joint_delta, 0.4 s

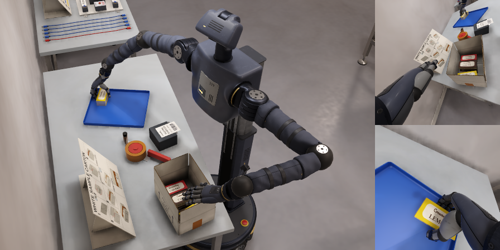R joints 12 74 -60 44 136 -27 -22, 312 -721 30, -13 25 -96, 77 -59 -26, 67, tips 15 6 125, 21 88 126, 4 88 126, -13 88 122, -27 91 109. L joints 98 96 -100 111 117 -63 -51, 401 390 341, 0 0 -100, -50 87 0, 30, tips 55 -104 74, 27 -144 97, 4 -153 102, -17 -144 98, -40 -122 85. Torso joints 829. Base. Camera 1007 1023 1648, -43 -56 -71, -81 59 2

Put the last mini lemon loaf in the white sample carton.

R500500500500499501500481t500511500i500489500m500488500r500488500l500487501 Lt501499500i500500500m500500500r500500500l500500500 B500500500
